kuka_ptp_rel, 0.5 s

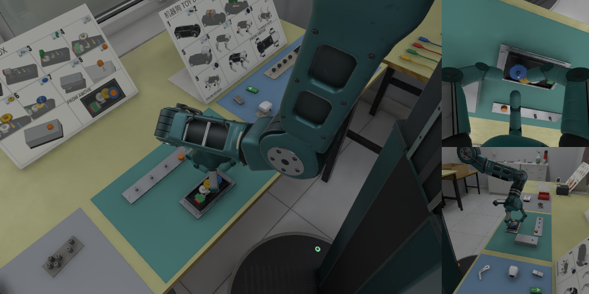R joints 32 1 72 -35 -93 -60, 262 -185 46, 0 0 -100, 84 54 0, 38, tips 0 -29 137, 23 13 136, -23 14 136. Torso joints 834. Base. Camera 197 265 745, 6 -61 -79, -100 -1 -7

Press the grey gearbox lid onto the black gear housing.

PTP_REL {A1 15.71, A2 -0.26, A3 1.15, A4 -2.28, A5 37.65, A6 -49.26}
GRIP(92.7)
SET_thumb({thumb_x 0.0, thumb_y -20.2, thumb_z 12.7})
SET_index({index_x 17.6, index_y 9.9, index_z 13.0})
SET_middle({middle_x -18.0, middle_y 10.8, middle_z 12.9})
